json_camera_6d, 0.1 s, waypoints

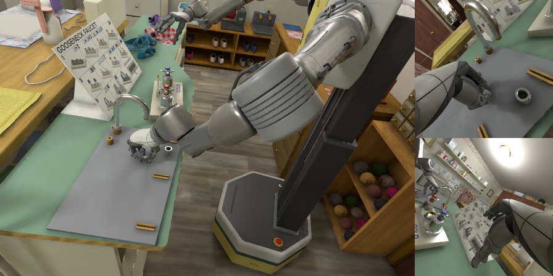R -184 -479 1193, -50 86 13, -44 -11 -89, 104, tips 9 -10 133, 25 112 135, 6 113 135, -11 113 131. L -201 65 822, -12 75 65, 93 32 -19, 10, tips 17 -38 134, 25 -66 136, 7 -63 135, -11 -44 66. Base. Camera 1479, 12 -75 -66
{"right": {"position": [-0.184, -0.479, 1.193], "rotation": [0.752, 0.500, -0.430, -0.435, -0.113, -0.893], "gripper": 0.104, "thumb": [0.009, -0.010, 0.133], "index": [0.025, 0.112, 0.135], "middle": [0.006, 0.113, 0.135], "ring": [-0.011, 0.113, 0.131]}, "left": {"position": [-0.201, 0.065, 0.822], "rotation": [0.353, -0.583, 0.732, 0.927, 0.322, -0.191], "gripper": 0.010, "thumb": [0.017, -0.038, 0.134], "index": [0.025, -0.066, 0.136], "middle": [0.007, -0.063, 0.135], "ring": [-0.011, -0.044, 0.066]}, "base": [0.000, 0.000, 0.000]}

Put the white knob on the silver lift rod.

{"right": {"position": [-0.184, -0.478, 1.193], "rotation": [0.752, 0.500, -0.430, -0.435, -0.114, -0.893], "gripper": 0.104, "thumb": [0.009, -0.010, 0.133], "index": [0.025, 0.112, 0.135], "middle": [0.007, 0.113, 0.135], "ring": [-0.011, 0.113, 0.131]}, "left": {"position": [-0.195, 0.047, 0.813], "rotation": [0.351, -0.587, 0.730, 0.928, 0.323, -0.187], "gripper": 0.000, "thumb": [0.017, -0.046, 0.132], "index": [0.024, -0.060, 0.134], "middle": [0.007, -0.060, 0.134], "ring": [-0.011, -0.045, 0.063]}, "base": [0.001, 0.000, 0.000]}
